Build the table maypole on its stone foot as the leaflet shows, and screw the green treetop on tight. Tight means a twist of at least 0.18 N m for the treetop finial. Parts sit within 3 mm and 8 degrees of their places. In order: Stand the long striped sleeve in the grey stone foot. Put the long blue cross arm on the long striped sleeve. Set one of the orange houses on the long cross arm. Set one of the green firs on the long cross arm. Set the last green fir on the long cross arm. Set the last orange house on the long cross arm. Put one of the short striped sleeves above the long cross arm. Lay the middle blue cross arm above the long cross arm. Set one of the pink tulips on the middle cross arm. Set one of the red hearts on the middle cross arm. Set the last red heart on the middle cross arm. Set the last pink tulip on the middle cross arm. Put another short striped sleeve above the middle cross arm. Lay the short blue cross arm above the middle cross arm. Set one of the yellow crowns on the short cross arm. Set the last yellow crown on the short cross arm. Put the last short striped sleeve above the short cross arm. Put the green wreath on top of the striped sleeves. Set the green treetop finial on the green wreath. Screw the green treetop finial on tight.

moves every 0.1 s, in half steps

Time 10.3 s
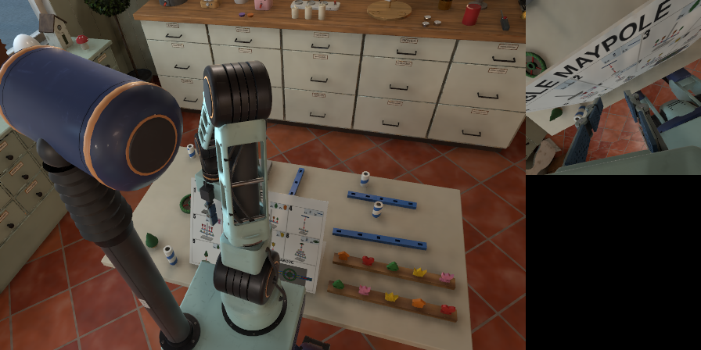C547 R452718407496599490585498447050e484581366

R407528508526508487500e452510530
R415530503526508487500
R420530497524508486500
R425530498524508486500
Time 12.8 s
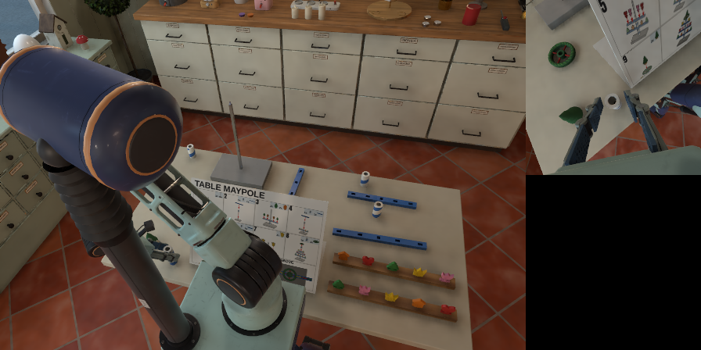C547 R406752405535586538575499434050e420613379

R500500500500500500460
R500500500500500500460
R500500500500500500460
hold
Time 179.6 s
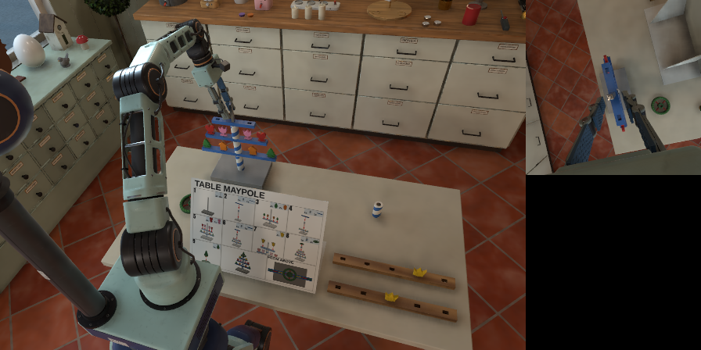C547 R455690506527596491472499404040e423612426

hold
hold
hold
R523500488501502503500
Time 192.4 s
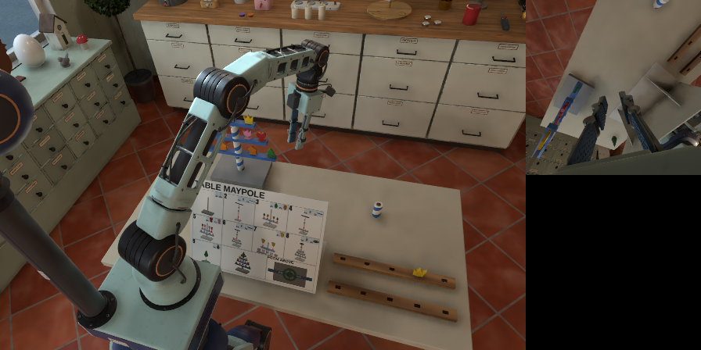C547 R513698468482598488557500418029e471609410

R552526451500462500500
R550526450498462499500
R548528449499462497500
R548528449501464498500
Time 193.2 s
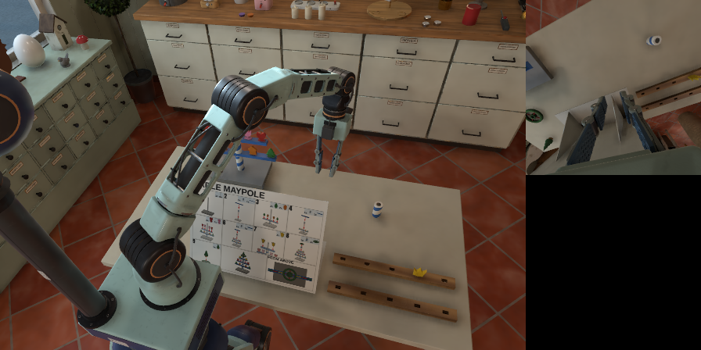C547 R535710446491598480592501462032e481611403

R549526448498462499500
R550526450501464498500
R550526450501464498500
R550526450500462500500
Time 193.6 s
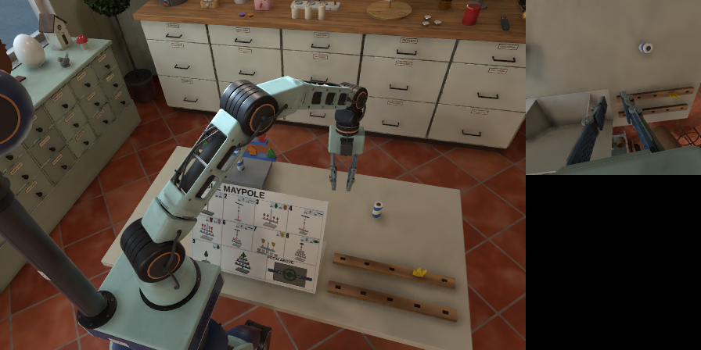C547 R546716435496598479599501489032e485611399

R549526452500462500500
R550526450500462500503
R550526450501462498500
R549526452501464498500
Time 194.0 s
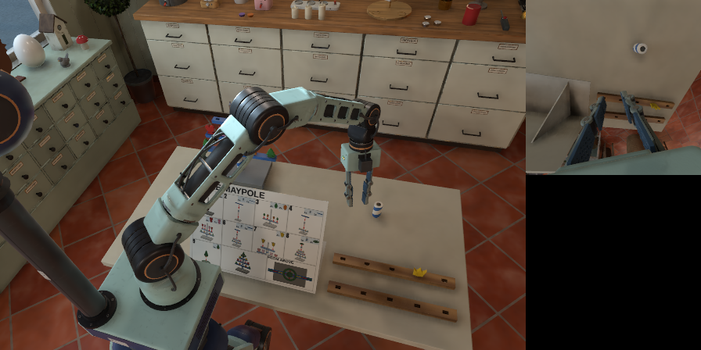C547 R556721424502598479598501518035e490613393

R549526452501464498500
R551528449498462499500
R550526450498462499500
R551526453501462498500
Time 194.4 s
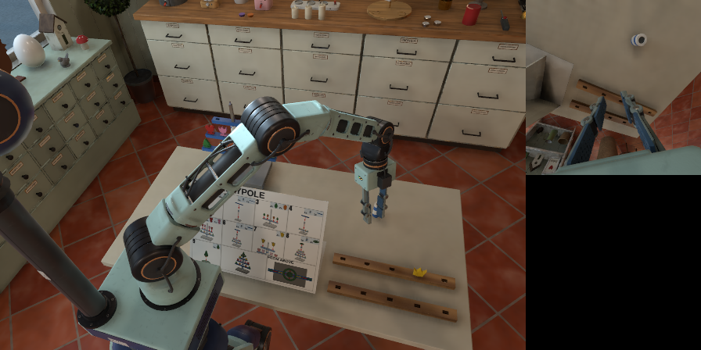C547 R567727414508598480589502545035e496615387

R549526452501464498500
R551526449500462500500
R549526452500462500500
R549528452501462498500
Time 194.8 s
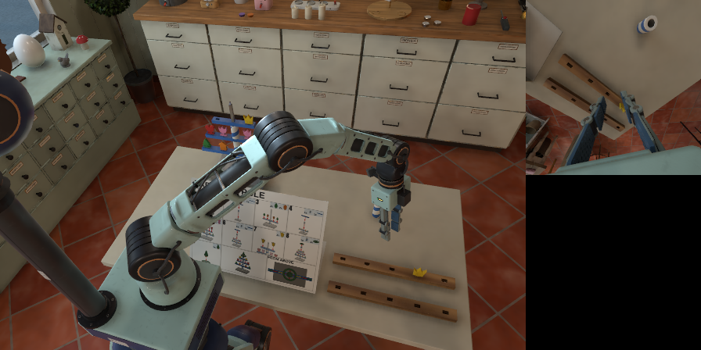C547 R577732404512598484575502566035e501619380

R549528452501464498500
R549528452500462500500
R551528453500462500500
R547530456501462498500
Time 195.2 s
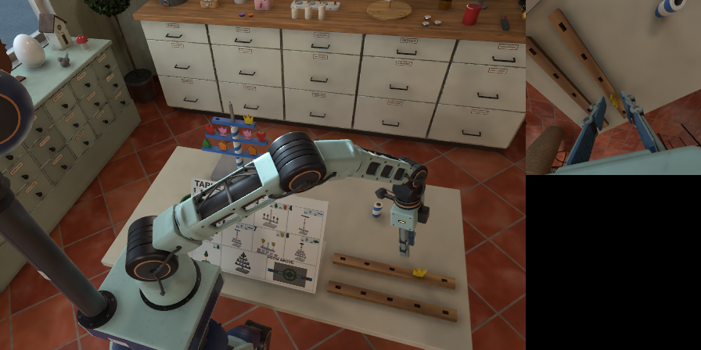C547 R589739393516598489551501586035e507624371

R547534456501462498500
R542540460501464498500
R532554470501474498500
R519564483500486500500
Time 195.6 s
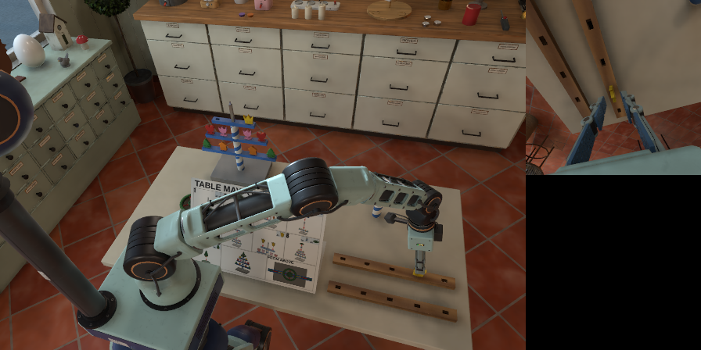C547 R596748386518598493531501595035e513633363

R507562495
R503550499501498498500
R500528500
hold
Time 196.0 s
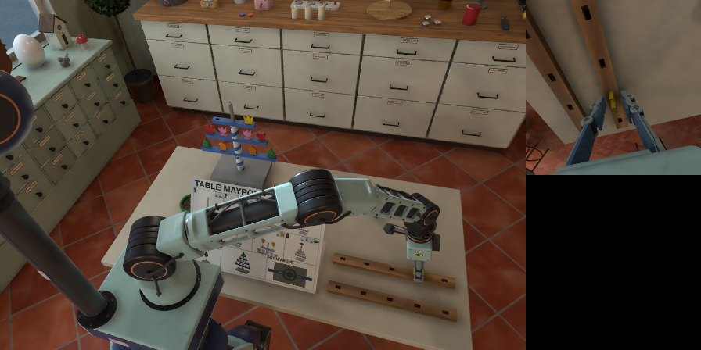C547 R597759385519598494528500596035e515641363

hold
hold
hold
R501498498498500499465
hold
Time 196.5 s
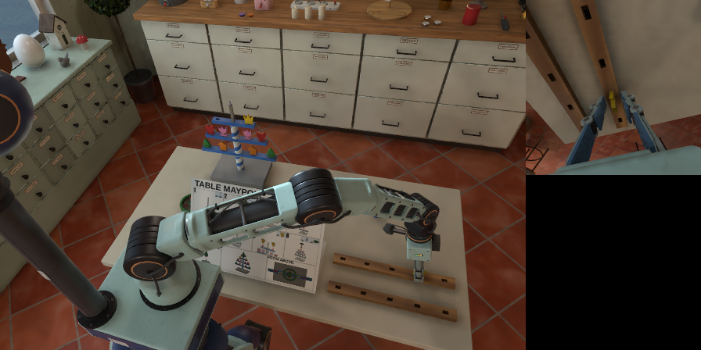C547 R597759385519598494528500596035e515640363

R500500500500500500500
hold
hold
hold
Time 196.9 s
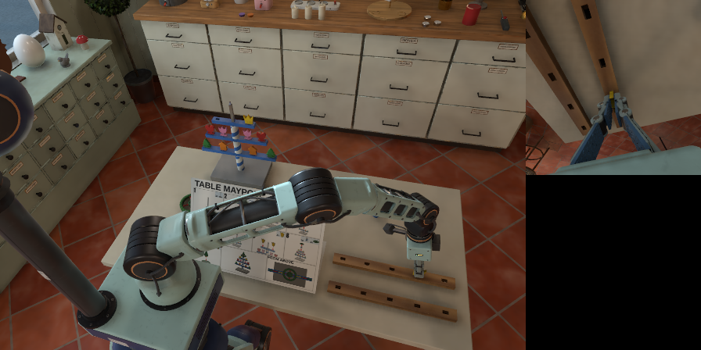C547 R597758385519598494528500596007e515640363

R500496500
R500478500
R495458504
R473444519
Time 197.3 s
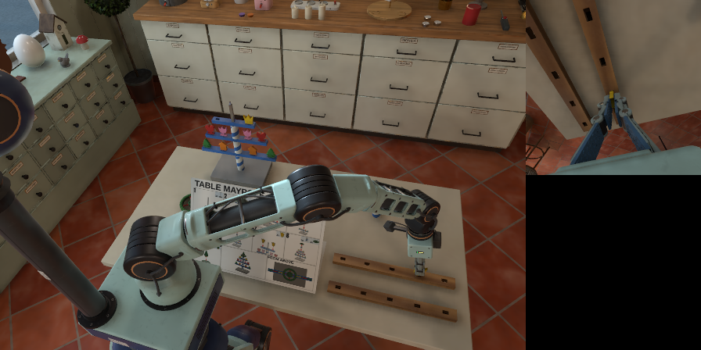C547 R597754385519598494528500596007e514637363

R450440538
R432448553
R423456560
R418460561500500504500
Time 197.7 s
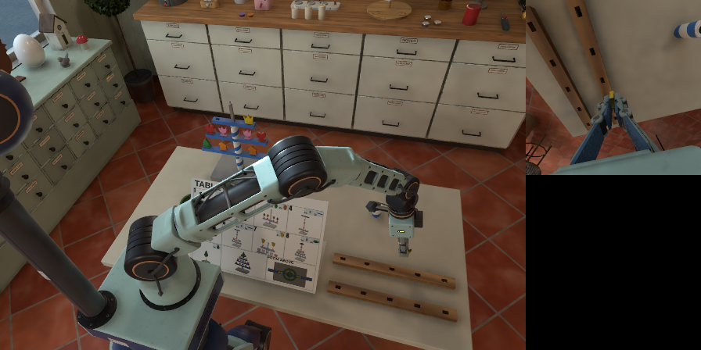C547 R583742395520598494528500596007e506621368

R416458564
R416460564
R417462563
R416462564
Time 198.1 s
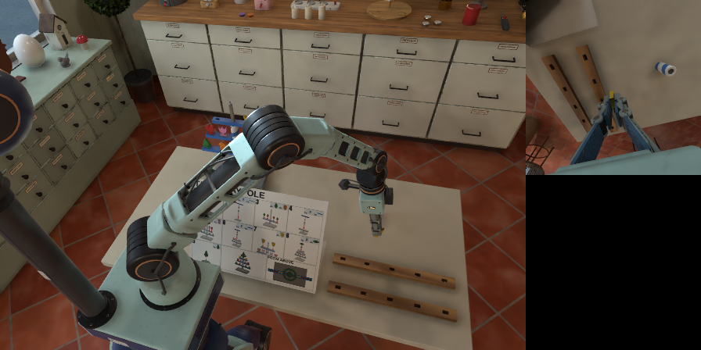C547 R568735407519598494528500596007e496609374

R413460565
R417462563
R415464562
R416466560
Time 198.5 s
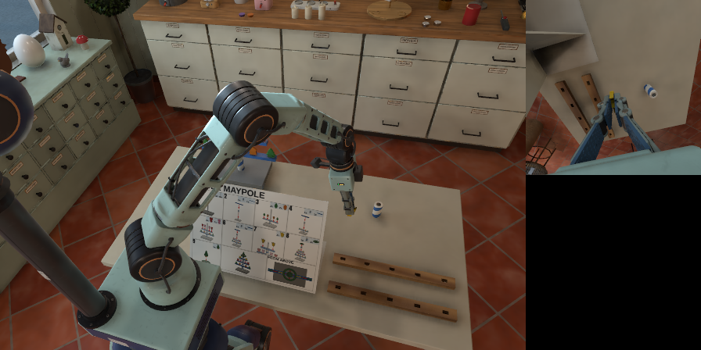C547 R547725423519598494528501596007e484600380

R415466562
R413464562e460476513
R414466561e462480513
R415468559
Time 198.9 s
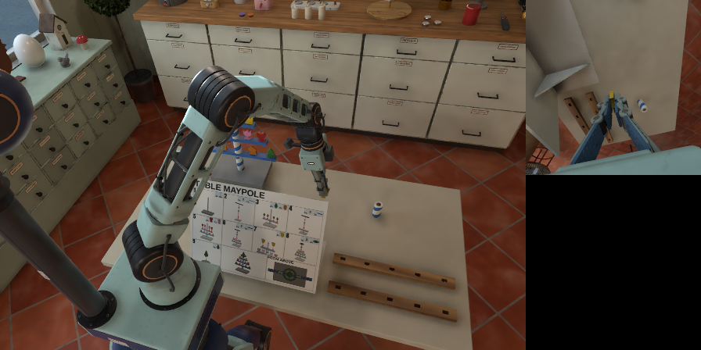C547 R528717436519598494528501596007e474594384

R414468561
R414466561
R411468561
R413468562
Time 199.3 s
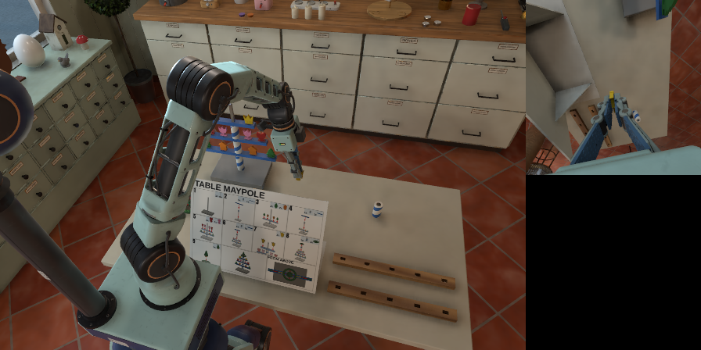C547 R509710449519598494528501596007e465591388

R414468561
R413466562
R414468561
R414466561500500500500
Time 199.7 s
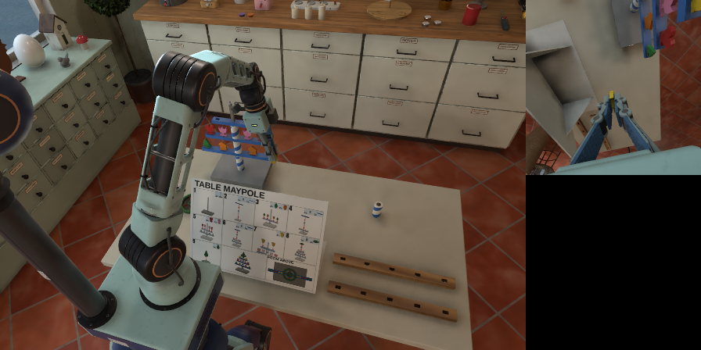C547 R490703463519598493528501596007e458590393

R413466562
R413468562500498500500
R415470562
R414466563
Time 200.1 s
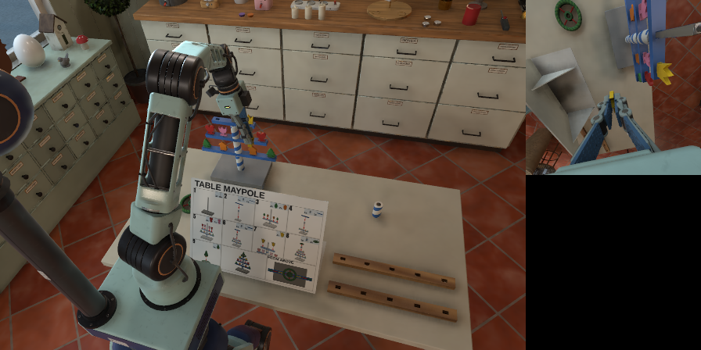C547 R471695476520598493527501596007e453592400

R416466564
R419468566
R421468572
R430468580
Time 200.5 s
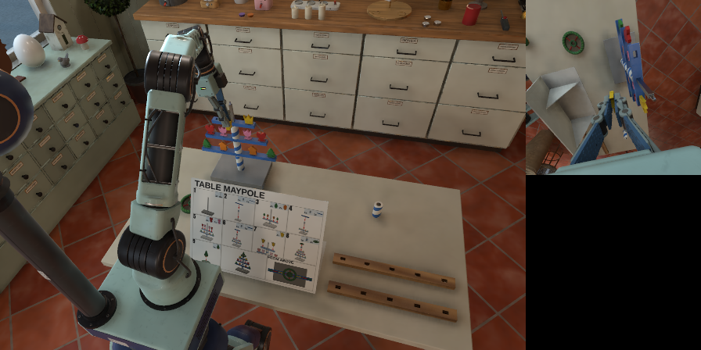C547 R456689489520598493527502596007e447598410

R442472587
R460490583
R476510572501502498500
R489532542
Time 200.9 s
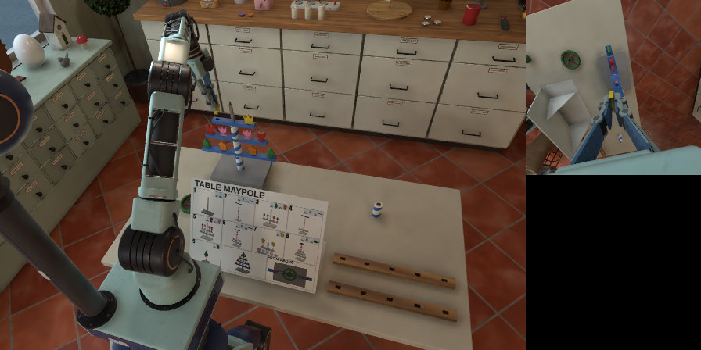C547 R444685508520598492528502596007e440613426

R498542515
R503528502
hold
R503500499
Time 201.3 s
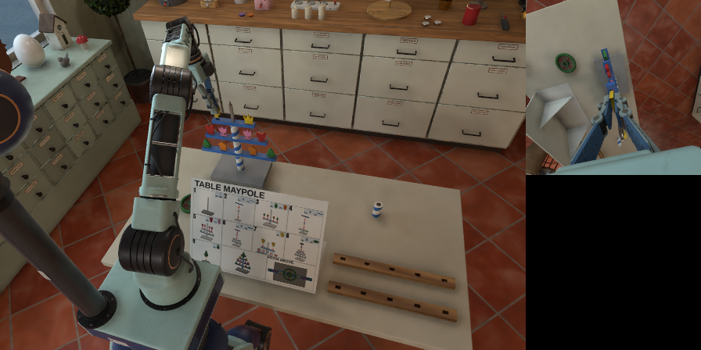C547 R444691510520598493528501596007e440615428

hold
hold
R500504500
R501510498501500503500
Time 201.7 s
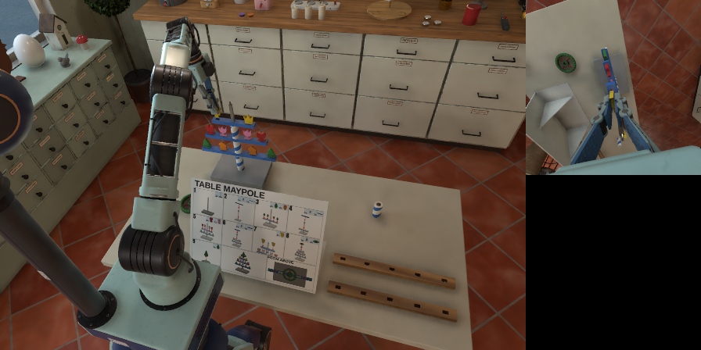C547 R444691510520598493528501596007e440615428

R503514499
R502516501
R499520502
R500518500
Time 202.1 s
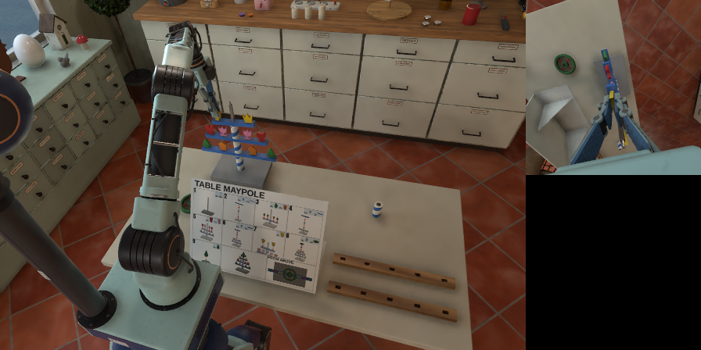C547 R444695510519598493528501596007e441615428

hold
R500502500
hold
hold
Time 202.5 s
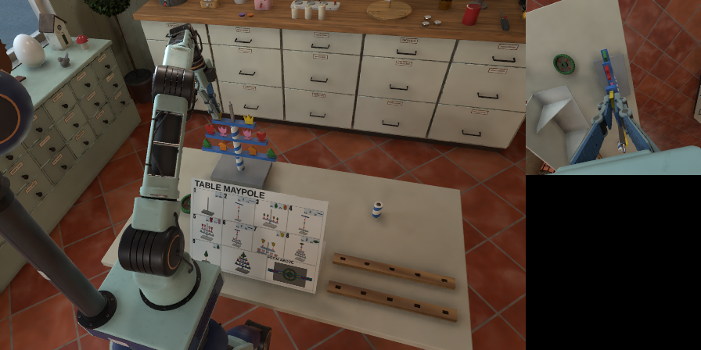C547 R444696510519598493528501596007e441615428

R500500500500500500519
hold
hold
hold
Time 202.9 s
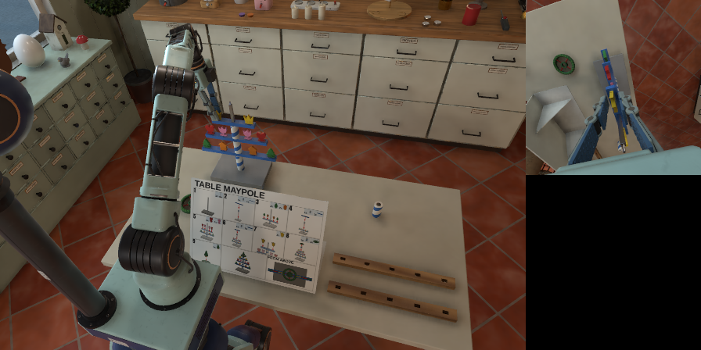C547 R444696510519598493528501596026e441615428

hold
hold
R497488501
R492466502
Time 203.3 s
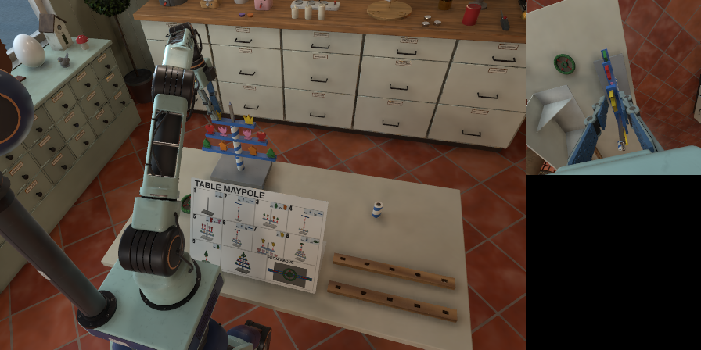C547 R444694510519598493528501596026e441615428

R489450503
R489448503
R495464501
R497484501
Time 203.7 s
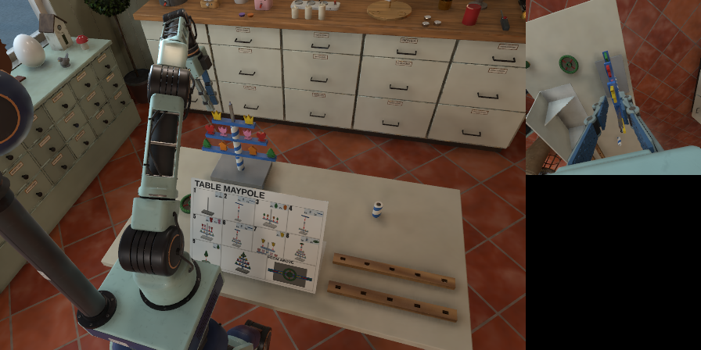C547 R442685511519598493528501596026e439615428

hold
hold
hold
R527496493501506503500
R556492484501510505500
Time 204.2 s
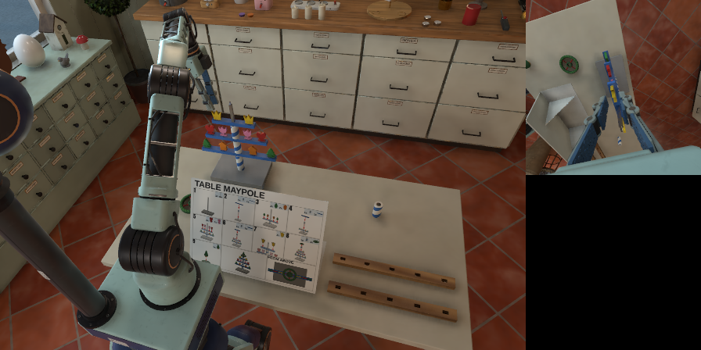C547 R443685510518598493530501595026e440614427

R585490473504516509500
R599490470505520512500
R604496466506522513500
R602506465506522513505e568482459
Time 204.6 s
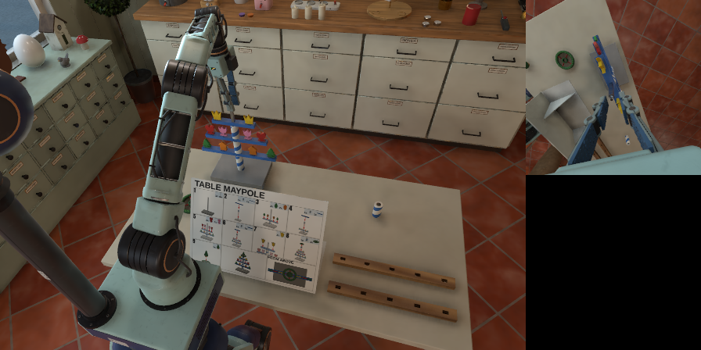C547 R464683504509599495543501590026e452608419

R599516461506522513500
R600526459506522513507
R594534458507522511500
R588540456507524511504
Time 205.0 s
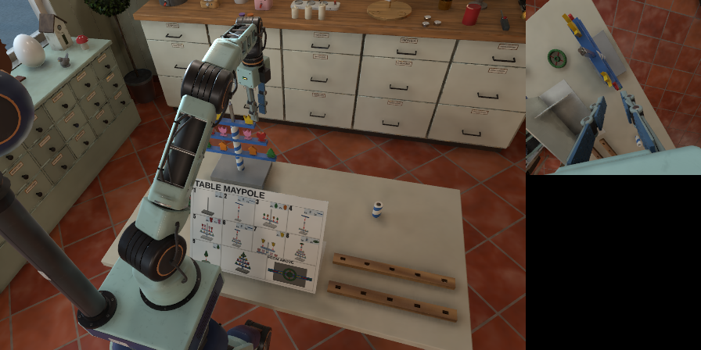C547 R485688495499600499557501582035e465606410

R587544454508524510500
R587548454508522510504
R586548455510522511500
R586550455510524511504
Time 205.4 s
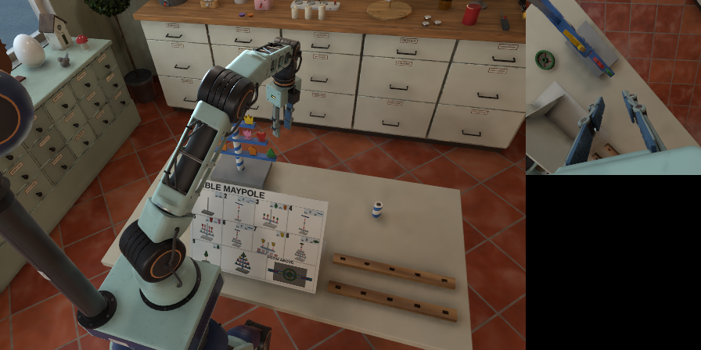C547 R504699485492599507571501571042e476606402

R586552453511524509500
R582550455509522508504
R585550454510522506500
R586552455512522507500
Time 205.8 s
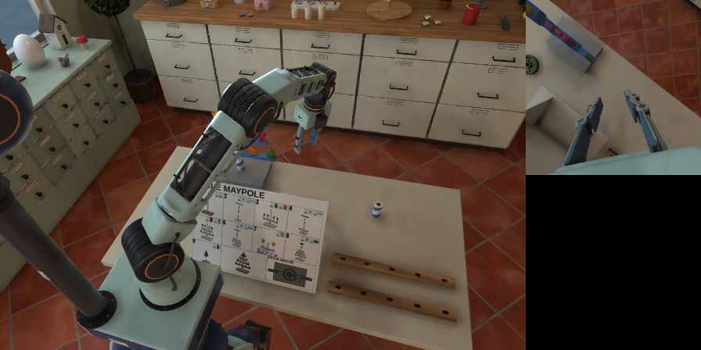C547 R522710475487598516582501557050e487609394

R585552454512524507500
R586552455512524507500
R587552454513524505500
R586552453513524505500
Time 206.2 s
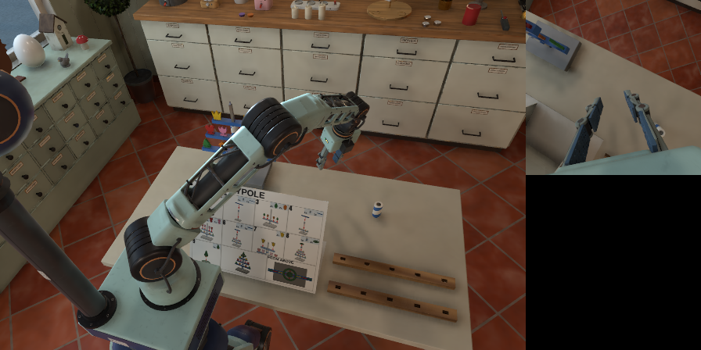C547 R541721465486595528591502542050e498617386

R585550454514522504500
R586552455512522503500
R586550455512524503500
R586550455515524502500
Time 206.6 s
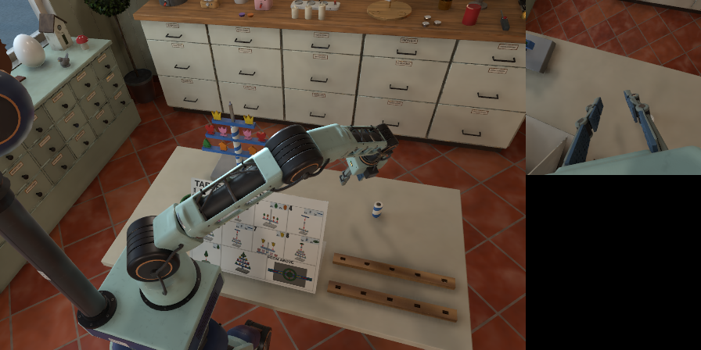C547 R560733455488591539597501525050e507628378

R585550454515524502500
R582548455513522501500
R570540464510518499500
R553530473507514500500
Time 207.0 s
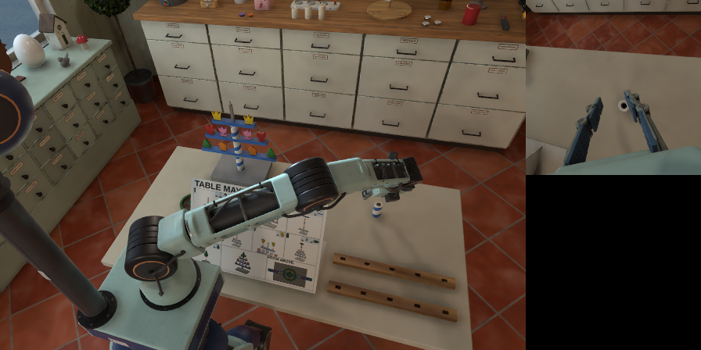C547 R575742447493587549599501511050e515641370

R526516487504508500500
R507506495
hold
hold
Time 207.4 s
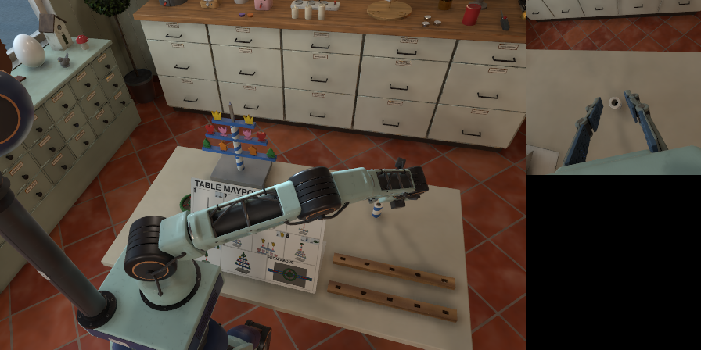C547 R580745444496586551600501506050e516644369

R500516500
R500532500
R499542502
R499540502501502498500
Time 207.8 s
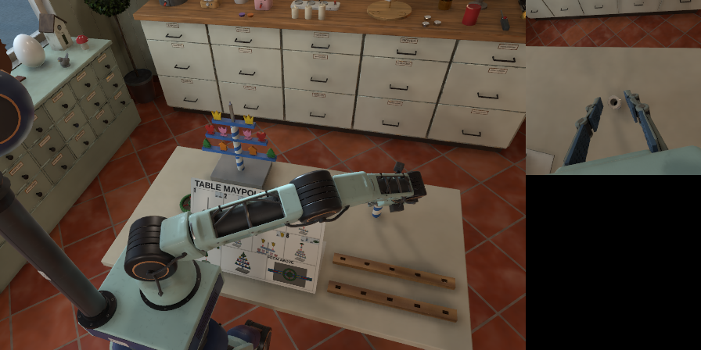C547 R580749444495586551600501507050e516648369

R498538499
R498532499
R500520500
hold
